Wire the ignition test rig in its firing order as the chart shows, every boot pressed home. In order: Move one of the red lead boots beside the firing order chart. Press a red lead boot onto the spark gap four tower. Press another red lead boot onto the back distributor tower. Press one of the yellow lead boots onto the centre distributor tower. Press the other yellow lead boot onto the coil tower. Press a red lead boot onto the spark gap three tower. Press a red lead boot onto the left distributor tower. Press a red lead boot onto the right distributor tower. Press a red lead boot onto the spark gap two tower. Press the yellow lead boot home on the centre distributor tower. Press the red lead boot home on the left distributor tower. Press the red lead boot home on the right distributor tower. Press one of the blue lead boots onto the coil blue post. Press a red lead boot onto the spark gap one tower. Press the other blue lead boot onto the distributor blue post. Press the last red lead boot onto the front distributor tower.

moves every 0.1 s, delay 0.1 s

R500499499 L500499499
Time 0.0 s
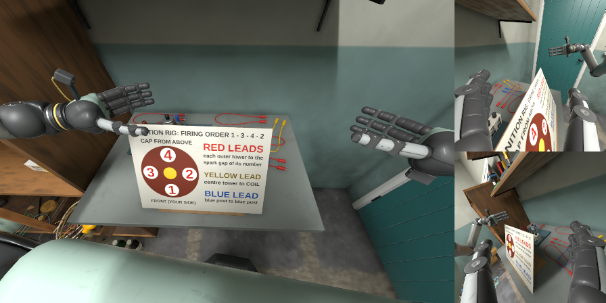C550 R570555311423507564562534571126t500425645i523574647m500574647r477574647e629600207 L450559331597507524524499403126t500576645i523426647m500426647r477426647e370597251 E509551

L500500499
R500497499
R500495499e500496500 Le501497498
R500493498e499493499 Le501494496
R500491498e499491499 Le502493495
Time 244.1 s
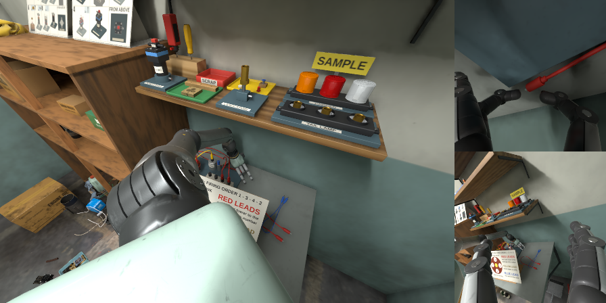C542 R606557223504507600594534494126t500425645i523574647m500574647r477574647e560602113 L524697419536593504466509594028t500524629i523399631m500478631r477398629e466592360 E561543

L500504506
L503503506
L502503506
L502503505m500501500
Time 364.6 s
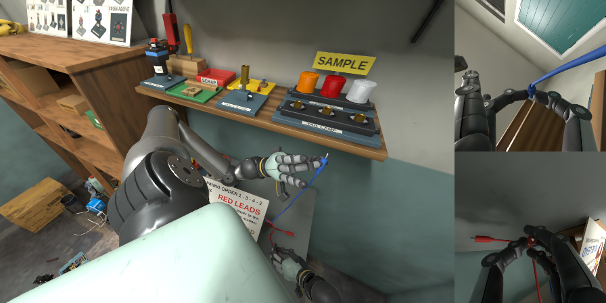C542 R554692302470567568406492467010t500488645i523499645m500515647r477499645e554638181 L552564311554434448582527551006t500514630i523411640m500491632r477422645e449571363 E561543

hold
hold
hold
hold
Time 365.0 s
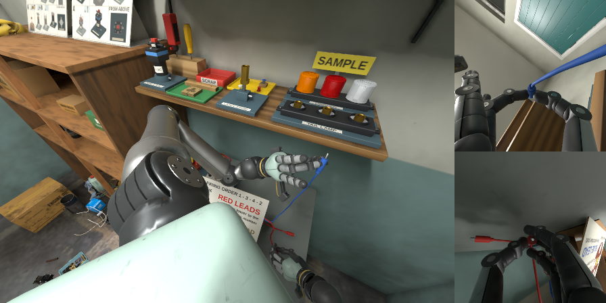C542 R554692302470567568406492467010t500488645i523499645m500515647r477499645e554638181 L552564311554434448582527551005t500514630i523411640m500491632r477422645e449571363 E561543

hold
hold
hold
hold
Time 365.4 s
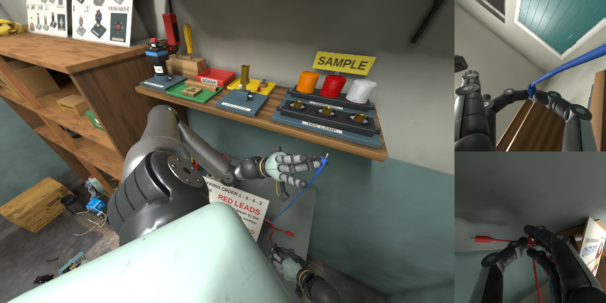C542 R554692302470567568406492467010t500488645i523499645m500515647r477499645e554638181 L552564311554434448582527551005t500514630i523411640m500491632r477422645e449571363 E561543

hold
L501492496498500498500
L503484493496500494500
L506477491494501491500
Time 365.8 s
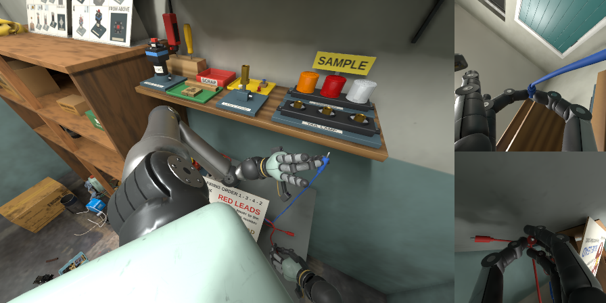C542 R554692302470567568406492467010t500488645i523499645m500515647r477499645e554638181 L553561310551430450583525550005t500514630i523411640m500491632r477422645e451573364 E561543

L507473490493501489500
L507471489493501489500e528518501
L506471489492501489500
L506471489492502489500
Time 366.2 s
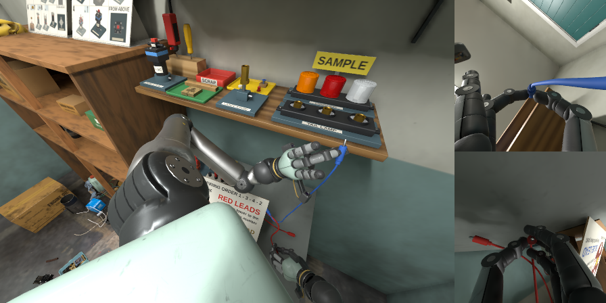C542 R554692302470567568406492467010t500488645i523499645m500515647r477499645e554638181 L556549306538418458587517546005t500514630i523411640m500491632r477422645e462581364 E561543

L505471489492502489500
L505474491493502490500
L504477492493502492500
L503482493494502494500
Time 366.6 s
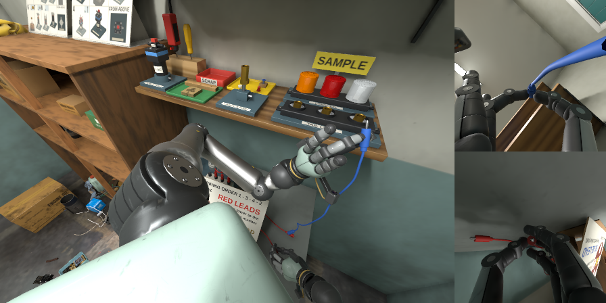C542 R554692302470567568406492467010t500488645i523499645m500515647r477499645e554638181 L558537303524409467590508542005t500514630i523411640m500491632r477422645e475589362 E561543

L501485494496502495500
Rm500488495r500499499 L500492495498501497500
Rt500506498i500499500 L499497497
Rm500487495
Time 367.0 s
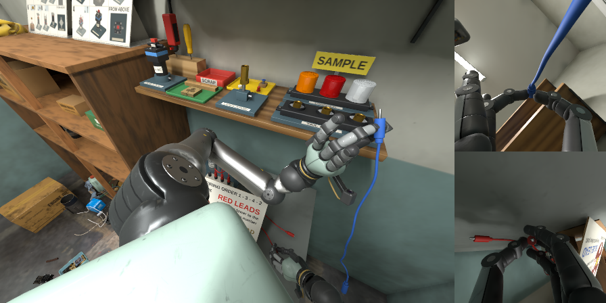C542 R554692302470567568406492467010t500488645i523499645m500515647r477498645e554638181 L558534302519407470591506540005t500514630i523411640m500491632r477422645e479591361 E561543

hold
Rt500507497
Rt500508497r500499500
hold
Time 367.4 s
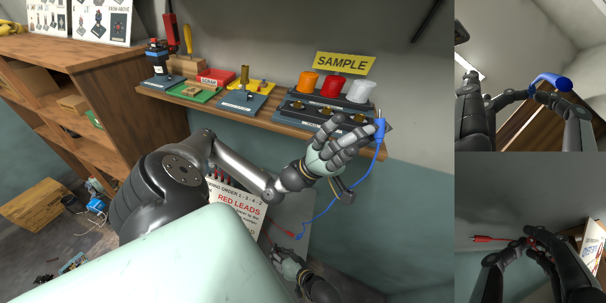C542 R554692302470567568406492467010t500487645i523498645m500515647r477498644e554638181 L558534302519407470591506540005t500514630i523411640m500491632r477422645e479591361 E561543

hold
hold
Rm500487495
Rt500509497
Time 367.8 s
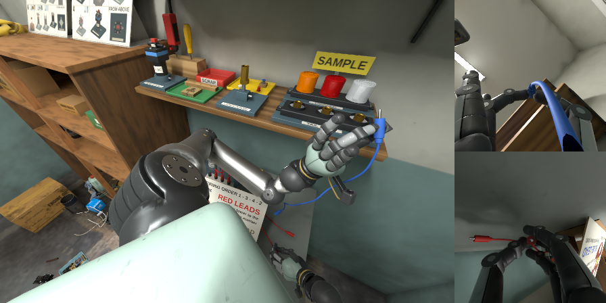C542 R554692302470567568406492467010t500487645i523498645m500515647r477497644e554638181 L558534302519407470591506540005t500514630i523411640m500491632r477422645e479591361 E561543

hold
hold
hold
hold
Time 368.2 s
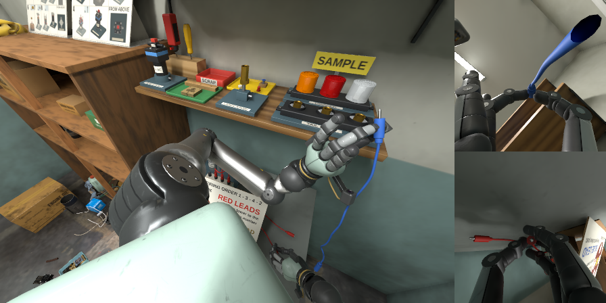C542 R554692302470567568406492467009t500488645i523498645m500515647r477497644e554638181 L558534302519407470591506540005t500514630i523411640m500491632r477422645e479591361 E561543

hold
hold
hold
hold
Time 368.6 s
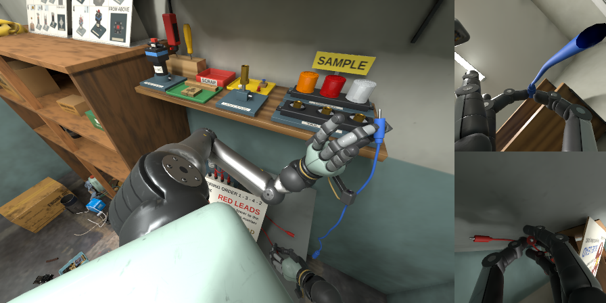C542 R554692302470567568406492467009t500488645i523498645m500515647r477497644e554638181 L558534302519407470591506540005t500514630i523411640m500491632r477422645e479591361 E561543

hold
hold
hold
hold
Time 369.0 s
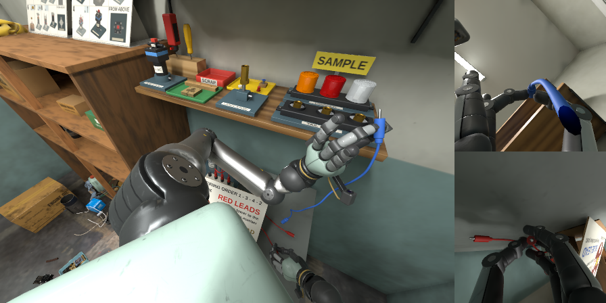C542 R554692302470567568406492467009t500488645i523498645m500515647r477497644e554638181 L558534302519407470591506540005t500514630i523411640m500491632r477422645e479591361 E561543

hold
hold
hold
hold
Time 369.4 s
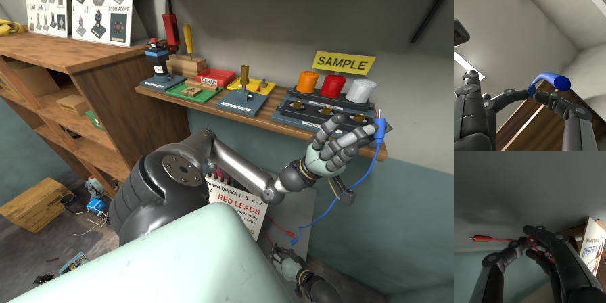C542 R554692302470567568406492467009t500488645i523498645m500515647r477497644e554638181 L558534302519407470591506540005t500514630i523411640m500491632r477422645e479591361 E561543

hold
hold
hold
hold
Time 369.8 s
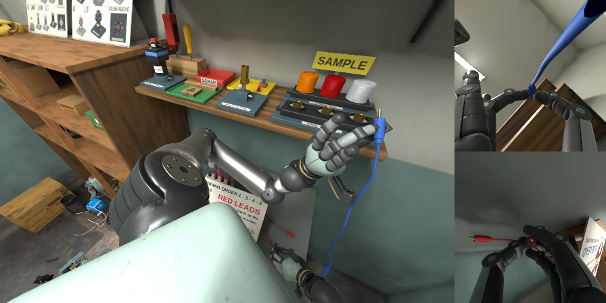C542 R554692302470567568406492467009t500488645i523498645m500515647r477497644e554638181 L558534302519407470591506540005t500514630i523411640m500491632r477422645e479591361 E561543

hold
hold
hold
hold
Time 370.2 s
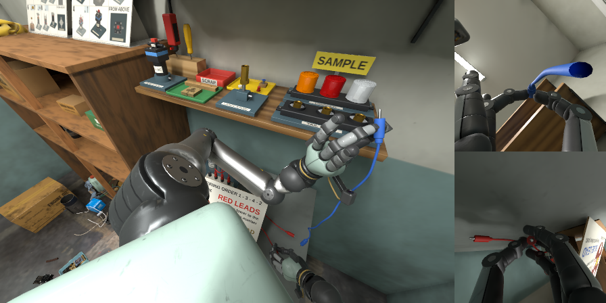C542 R554692302470567568406492467009t500488645i523498645m500515647r477497644e554638181 L558534302519407470591506540005t500514630i523411640m500491632r477422645e479591361 E561543

hold
hold
hold
hold
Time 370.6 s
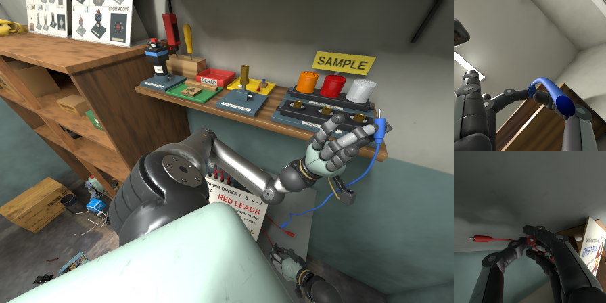C542 R554692302470567568406492467009t500488645i523498645m500515647r477497644e554638181 L558534302519407470591506540005t500514630i523411640m500491632r477422645e479591361 E561543

hold
hold
hold
R500499498
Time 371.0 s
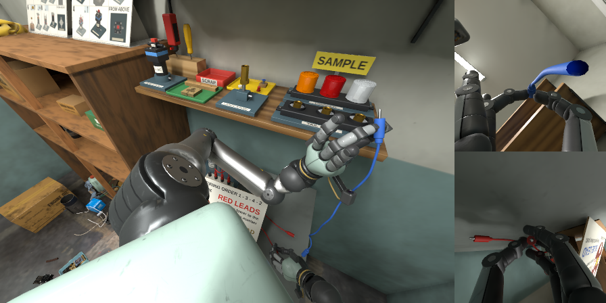C542 R554692302470567568406492467009t500488645i523498645m500515647r477497644e554638181 L558534302519407470591506540005t500514630i523411640m500491632r477422645e479591361 E561543

R500497497
R501495494
R503491491
R505486487
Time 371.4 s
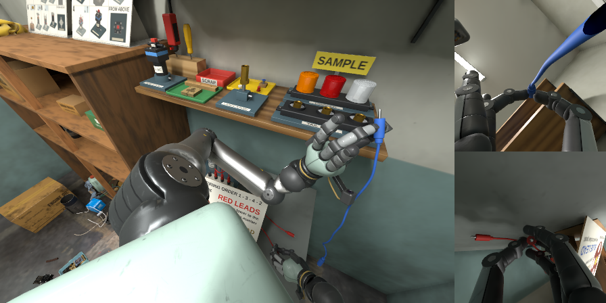C542 R554690300470567568406492467009t500488645i523498645m500515647r477497644e554637179 L558534302519407470591506540005t500514630i523411640m500491632r477422645e479591361 E561543

R506481484
R507478481
R510474476
R512471471
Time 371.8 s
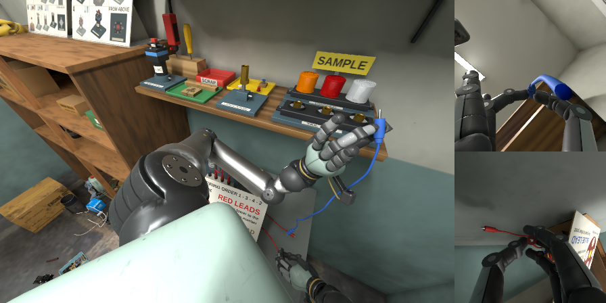C542 R558681293471567568406493467009t500488645i523498645m500515647r477497644e557636172 L558534302519407470591506540005t500514630i523411640m500491632r477422645e479591361 E561543

R513468468e511493479
R513466466e513492479
R514464465t500509496i500501501m500486495e519489477
R514465466e529482472
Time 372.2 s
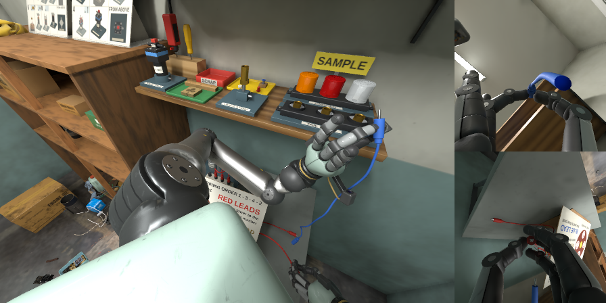C542 R564666279471567568406493467009t500488645i523498645m500515647r477497644e562633161 L558534302519407470591506540005t500514630i523411640m500491632r477422645e479591361 E561543

R513467468e533477471
R512471471500499501500e532475472
R508478478e522480480
R505486487
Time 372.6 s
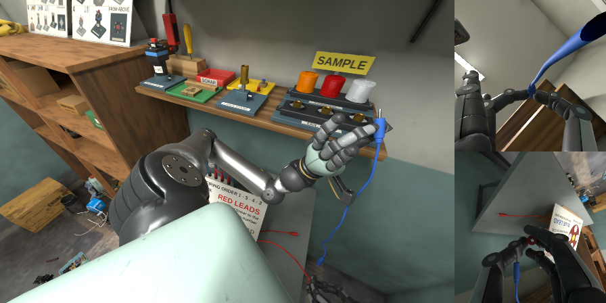C542 R569654267470567568406492467009t500488645i523499646m500515647r477497644e574623150 L558534302519407470591506540005t500514630i523411640m500491632r477422645e479591361 E561543

R502493494
hold
R499499500
Ri500499499m500486494
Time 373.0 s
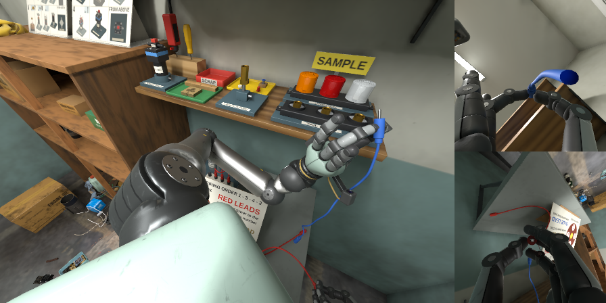C542 R570652266470567568406492466009t500488645i523499646m500515647r477497644e575622148 L558534302519407470591506540005t500514630i523411640m500491632r477422645e479591361 E561543

hold
hold
hold
R499499500
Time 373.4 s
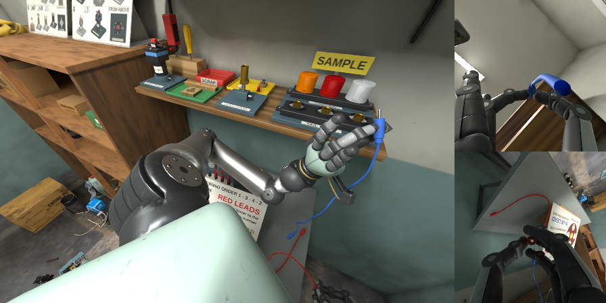C542 R570652266470567568406492466009t500488645i523498645m500515647r477497644e575622148 L558534302519407470591506540005t500514630i523411640m500491632r477422645e479591361 E561543

hold
hold
hold
hold
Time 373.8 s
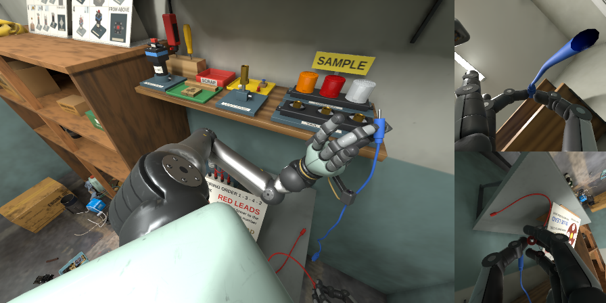C542 R569652266470567568406492466009t500488645i523498645m500515647r477497644e575622149 L558534302519407470591506540005t500514630i523411640m500491632r477422645e479591361 E561543

hold
hold
hold
hold
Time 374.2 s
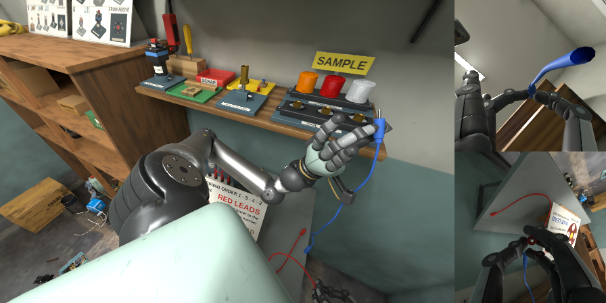C542 R569652266470567568406492466009t500488645i523498645m500515647r477497644e575622149 L558534302519407470591506540005t500514630i523411640m500491632r477422645e479591361 E561543

hold
hold
hold
Ri500501501
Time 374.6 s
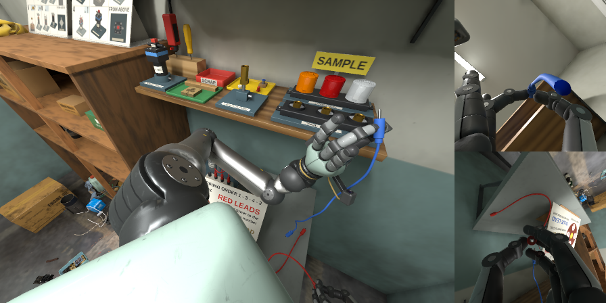C542 R569652266470567568406492466009t500488645i523498645m500515647r477497644e575622149 L558534302519407470591506540005t500514630i523411640m500491632r477422645e479591361 E561543

hold
hold
hold
hold
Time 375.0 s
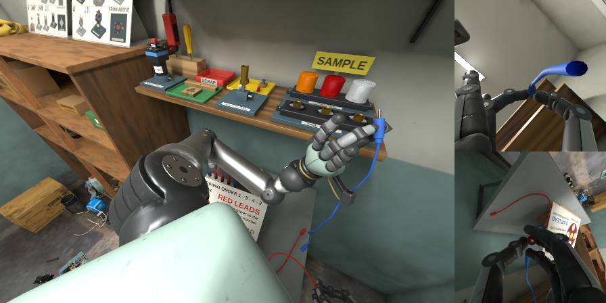C542 R569652266470567568406492466009t500488645i523499646m500515647r477497644e575622149 L558534302519407470591506540005t500514630i523411640m500491632r477422645e479591361 E561543

Ri500499499
hold
hold
hold
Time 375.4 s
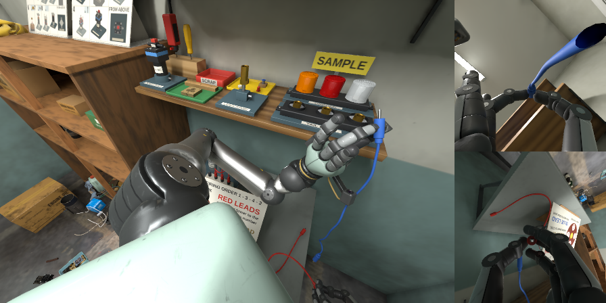C542 R569652266470567568406492466009t500488645i523498645m500515647r477497644e575622149 L558534302519407470591506540005t500514630i523411640m500491632r477422645e479591361 E561543

hold
hold
hold
hold
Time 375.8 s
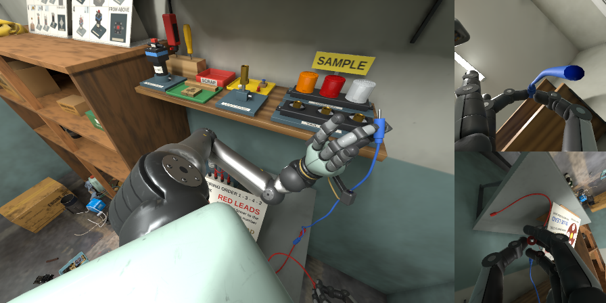C542 R569652266470567568406492466009t500488645i523498645m500515647r477497644e575622149 L558534302519407470591506540005t500514630i523411640m500491632r477422645e479591361 E561543

hold
hold
hold
hold
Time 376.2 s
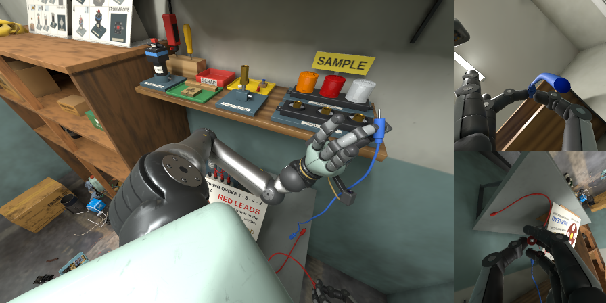C542 R569652266470567568406492466009t500488645i523498645m500515647r477497644e575622149 L558534302519407470591506540005t500514630i523411640m500491632r477422645e479591361 E561543

hold
hold
hold
hold
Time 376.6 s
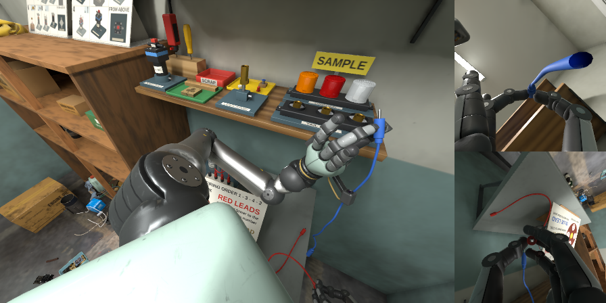C542 R569652266470567568406492466009t500488645i523498645m500515647r477497644e575622149 L558534302519407470591506540005t500514630i523411640m500491632r477422645e479591361 E561543

Ri500501501m500485494
hold
L499500499
L498506499502498502500
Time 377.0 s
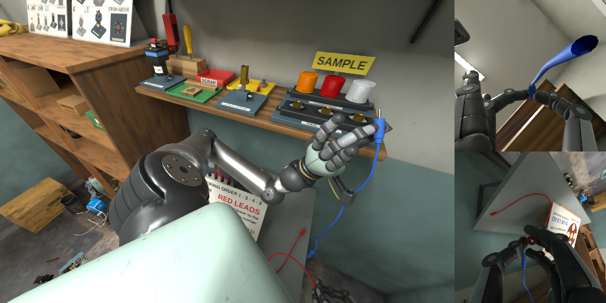C542 R569652266470567568406492466009t500488645i523499646m500515647r477497644e575622149 L558534302519407470591506540005t500514630i523411640m500491632r477422645e479591361 E561543

L497514499504495504500
Ri500499499 L496521500506493506500e481490505
L496527502507492509500t500482486m500526480e476486505
L496532505509491511500
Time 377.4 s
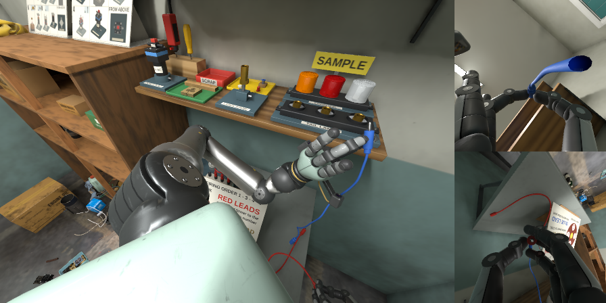C542 R569652266470567568406492466009t500488645i523498645m500515647r477497644e575622149 L558543303531411465586511549005t500514630i523411640m500491632r477422645e471587363 E561543

L497536508511491512500
L498536510512492512500
L499536512512492512500
L500536515513492512500
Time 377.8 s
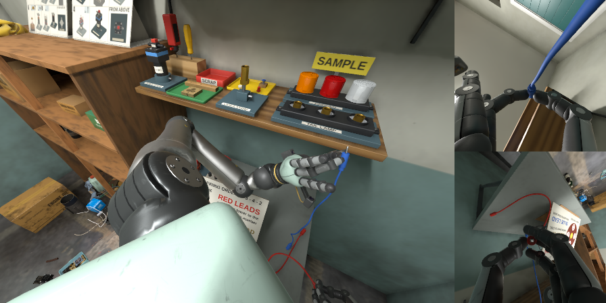C542 R570652266470567568406492466009t500488645i523498645m500515647r477497644e575622149 L558559307551426457576516562005t500514630i523411640m500491632r477422645e457579364 E561543

L501536516513491512500
L501535518513490511500
L501535519513490511500
L501533520512489510500
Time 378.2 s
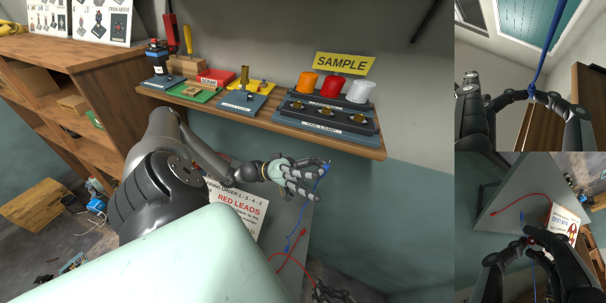C542 R570652266470567568406492466009t500488645i523498645m500515647r477497644e575622149 L559575316568444453564514576005t500514630i523411640m500491632r477422645e448570363 E561543

L502532520513488508500
L502531520513488507500
Ri500501501 L502529520513487506500
L502527518513487506500
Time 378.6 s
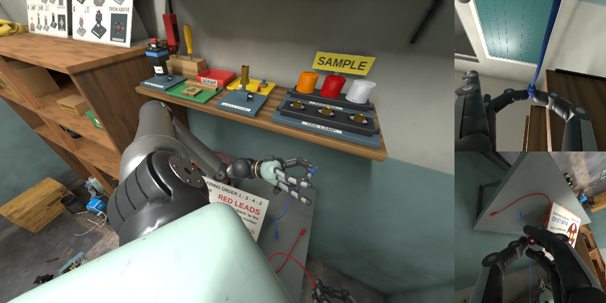C542 R570652266470567568406492466009t500488645i523498645m500515647r477497644e575622148 L560590325582461458548505588005t500514630i523411640m500491632r477422645e444566363 E561543

L501525517514487506500
L501523516515488505500
L501522516515489505500
Ri500499499m500486494 L501521515515489506500
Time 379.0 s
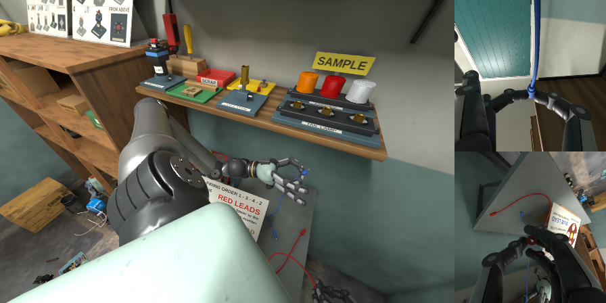C542 R570652266470567568406492466009t500488645i523499646m500515647r477497644e575622149 L561601333591476467531488594005t500514630i523411640m500491632r477422645e441564362 E561543

L500519514515490507500
L500517512516491508500
L499516512516492508500
L499516511516493509500
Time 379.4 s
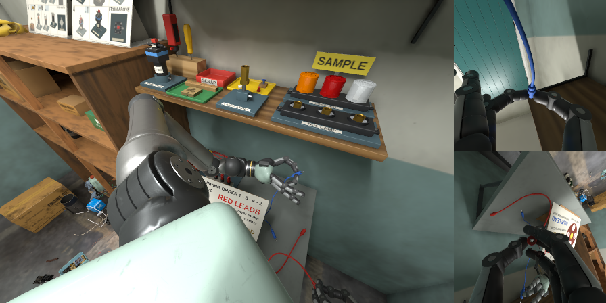C542 R570652266470567568406492466009t500488645i523498645m500515647r477497644e575622148 L562609340597492476520469593005t500514630i523411640m500491632r477422645e439560361 E561543

L499515511516494510500
L500514510515494511500
L499514509515495511500
L499514508515496511500
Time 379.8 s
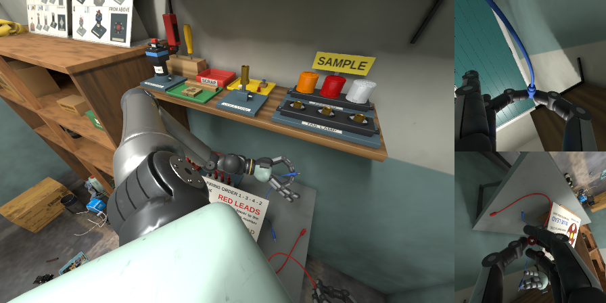C542 R570652266470567568406492466009t500488645i523498645m500515647r477497644e575622148 L562617345598512485519451585005t500514630i523411640m500491632r477422645e436555360 E561543

L499513508516496511500
L498514508516497512500
L498514508515497512500
L498514508515498511500
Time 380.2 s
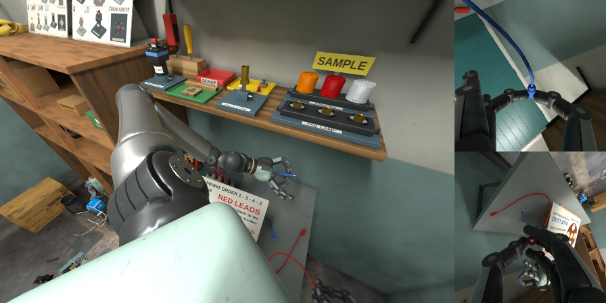C542 R570652266470567568406492466009t500488645i523498645m500515647r477497644e575622149 L561624350595531495524436573005t500514630i523411640m500491632r477422645e435553360 E561543

L498514508516498511500
L498514508516499511500
L498515508516500511500
L498517509517500510500
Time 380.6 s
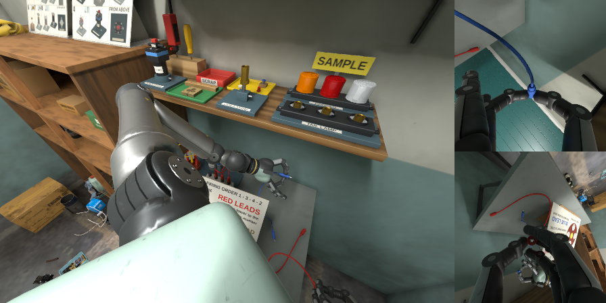C542 R570652266470567568406492466009t500488645i523498645m500515647r477497644e575622149 L560631354589545506534425557005t500514630i523411640m500491632r477422645e435553360 E561543

L497518509517501510500
L497518509516502510500
L496519511516503509500
L496520511516505509500
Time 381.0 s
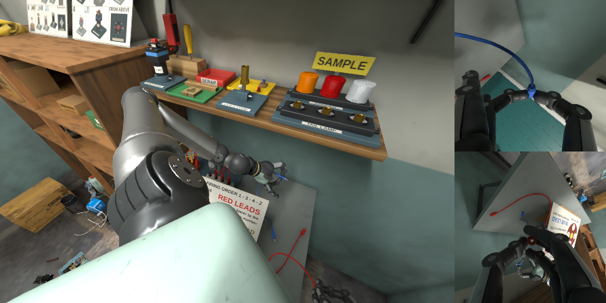C542 R570652266470567568406492466009t500488645i523498645m500515647r477497644e575622149 L559639360582555516547419536005t500514630i523411640m500491632r477422645e438556361 E561543

L496519511516507509500
L496518512515508510500
L496517511514509510500
L496515511514509510500
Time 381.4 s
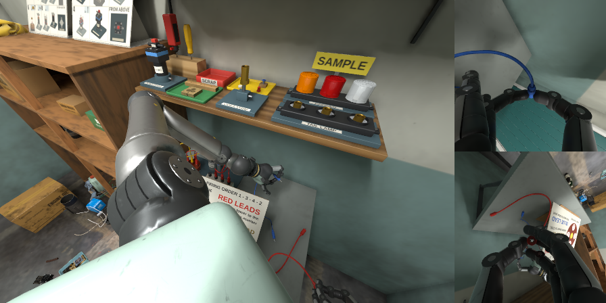C542 R570652266470567568406492466009t500488645i523498645m500515647r477497644e575622148 L557648365576562520561422511005t500514630i523411640m500491632r477422645e440559362 E561543

L496513510514510510500
L496512510513510510500
L496511509513509511500
L496509509513509511500t500481487m500528478
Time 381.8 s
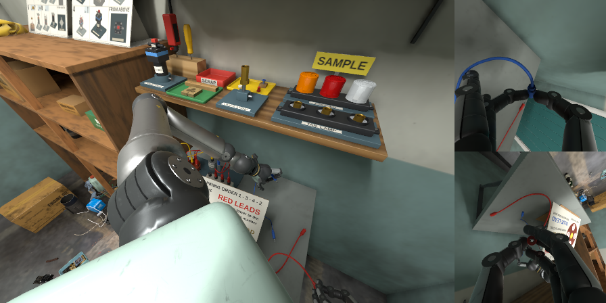C542 R570652266470567568406492466009t500488645i523498645m500515647r477497644e575622148 L556654370569569522572432487005t500514630i523411640m500491632r477422645e442562363 E561543

L496508509513510510500
L496507510514509510500
L496506509514508511500
L496504509514508511500
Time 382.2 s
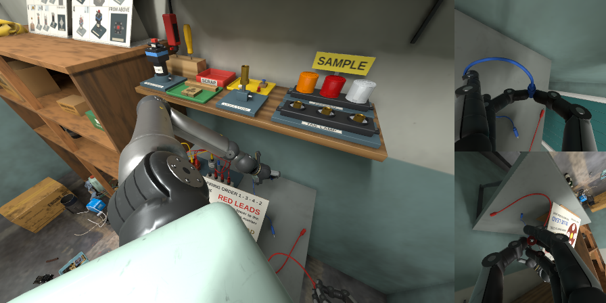C542 R570652266470567568406492466009t500488645i523498645m500515647r477497644e575622148 L554658375561574528578449464005t500514630i523412640m500491632r477422645e445563363 E561543

L496504510515507511500e509502504
L495503510515506511500
Ri500501501 L495501510515506510500
L494502509514505510500
